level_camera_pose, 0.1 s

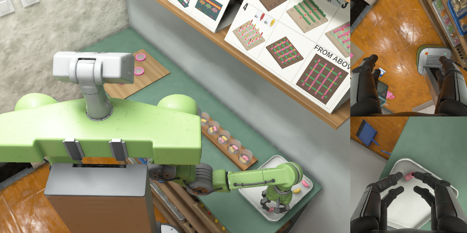R 375 1283 573, 0 100 0, -95 1 30, 22, tips 18 -19 147, 18 19 146, -18 19 146, -18 -19 147. L -564 1266 848, 0 100 0, 100 0 -2, 126, tips 18 74 147, 18 -74 147, -18 -74 147, -18 74 147. Base. Camera 1333, -1 78 63, 100 1 0
R594821393500600500405501530022t500500500i500500500m500500500r500500500 L359817462500600500600500498126t500500500i500500500m500500500r500500500 B500500500

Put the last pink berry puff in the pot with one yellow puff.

R594820393500600500421500562022
